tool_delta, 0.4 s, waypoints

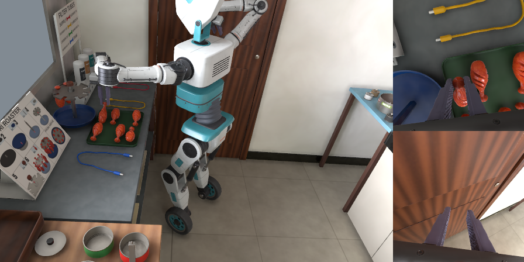R 199 595 1978, 35 71 61, 86 0 -51, 36. L -423 882 1447, 0 100 1, 100 0 -3, 24. Base. Camera 1793, 6 58 81, 100 -10 0

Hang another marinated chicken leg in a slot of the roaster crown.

R500500500 L489501473499549500498 B500500500
